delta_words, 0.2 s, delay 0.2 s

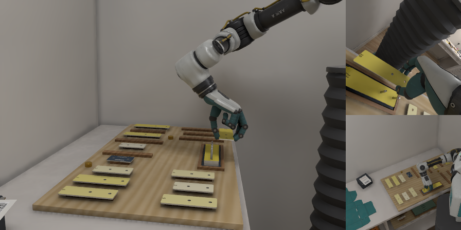R 161 236 893, 2 100 0, 99 -2 -14, 37, tips 15 21 124, 24 73 125, 6 73 125, -11 43 56, -22 42 51. Base. Camera 341, 0 20 98, 100 -2 0

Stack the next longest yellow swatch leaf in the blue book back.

R left 6 near 1 close 15t502521494i499489498m499490497r500499500l501500500 B500500500
